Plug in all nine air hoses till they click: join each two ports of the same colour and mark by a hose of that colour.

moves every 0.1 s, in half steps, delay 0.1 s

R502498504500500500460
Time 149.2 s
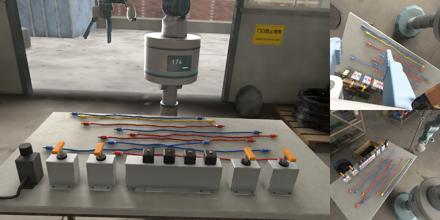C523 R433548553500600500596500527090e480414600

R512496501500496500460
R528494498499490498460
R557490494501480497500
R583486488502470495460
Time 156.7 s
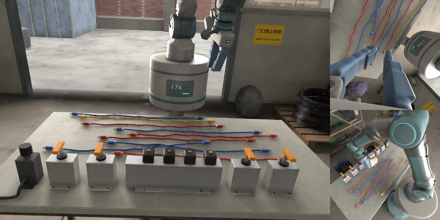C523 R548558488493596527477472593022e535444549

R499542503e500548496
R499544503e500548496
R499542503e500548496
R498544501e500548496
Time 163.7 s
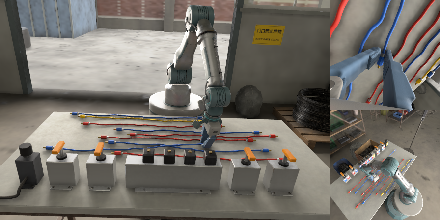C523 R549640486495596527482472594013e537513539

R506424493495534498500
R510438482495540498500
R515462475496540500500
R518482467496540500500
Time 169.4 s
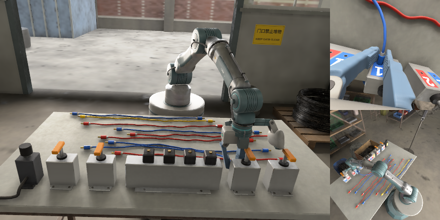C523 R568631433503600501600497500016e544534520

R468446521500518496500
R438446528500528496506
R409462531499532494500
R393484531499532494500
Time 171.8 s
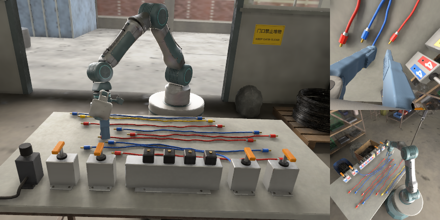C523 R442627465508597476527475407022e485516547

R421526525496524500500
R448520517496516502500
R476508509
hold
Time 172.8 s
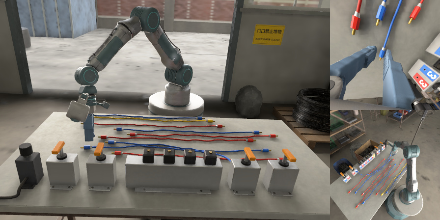C523 R429632469504596473516472405022e479519548

R505496502
hold
hold
hold
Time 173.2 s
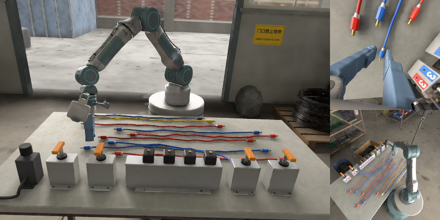C523 R430632469504596473516472405022e479518548

R502510495
R502522490
R503532488
R502526490
R503524492
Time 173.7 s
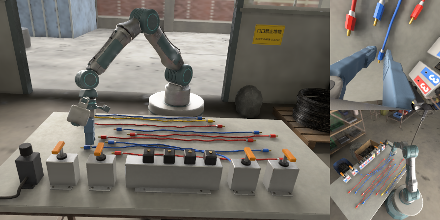C523 R430636466505596473516473405022e478522545

R502520495
R503516497
R504514498
hold
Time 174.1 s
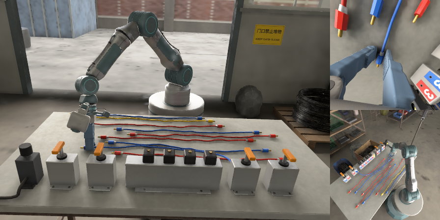C523 R430640465504596473516473405022e477523543

hold
R504508498499500498496
R504506498
hold
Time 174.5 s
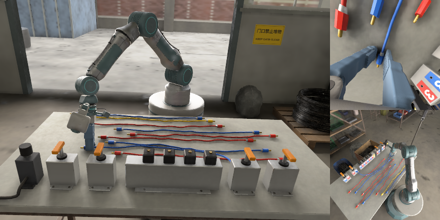C523 R430641465505596474516473405017e476524543

R503502497498500501491
R504502498498500501482
hold
R503502501
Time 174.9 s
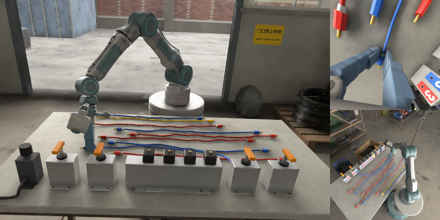C523 R430641465504596473516473405013e476524543

hold
hold
R503484501500496500500
R507462501503490501500
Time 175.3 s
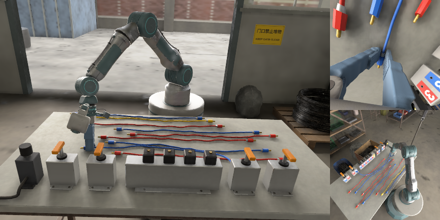C523 R430641465505596473516472405013e476524543

R522432499503478501500
R545418497505468502500
R577434491505464502500
R604462487505462502500
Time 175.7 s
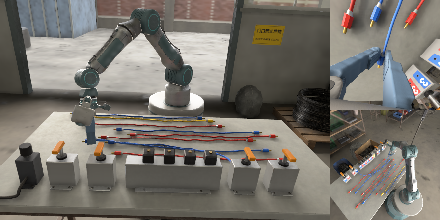C523 R436629464508597476532475409013e483518546

R619486485505464502500
R620490484505464502500
R620494484505466502500
R620494484504466500500
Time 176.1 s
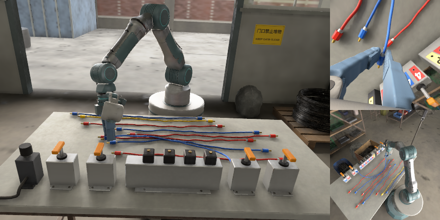C523 R459626461511598482554479419013e494514544

R620494484505466502500
R620494484505464502500
R620492484503464503500
R619494485503466503500
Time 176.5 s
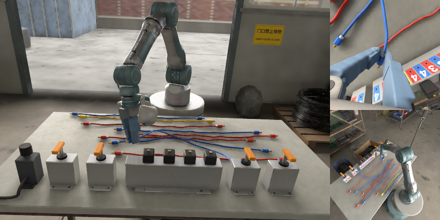C523 R483625458512599489573484434013e504512542

R619494485503466503500
R618494483503466503500
R618494483502464504500
R620494482502466504500
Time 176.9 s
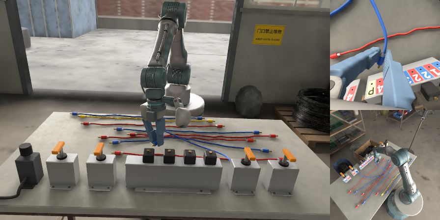C523 R506624454511599494587488453013e514512539

R619494485502466504500
R618494483502466504500
R618494483502464504500
R614498480502466504500
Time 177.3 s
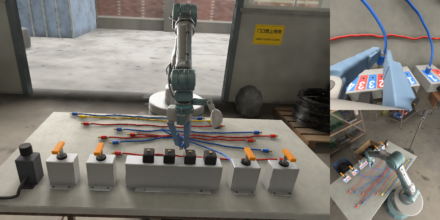C523 R530624451508600498597492475013e525514536

R594514474499468503500
R566530467499472503500
R534540469501480502500
R512536474500488500500
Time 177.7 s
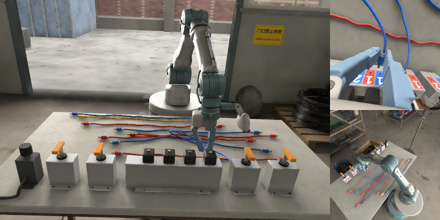C523 R548628445505600500600495497013e533521529

R501520488497494499500
hold
R499496503
hold
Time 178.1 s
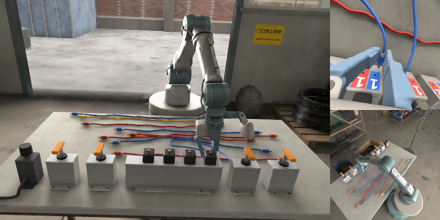C523 R548632443505600500600495501013e533523527

hold
hold
hold
R496498502
hold
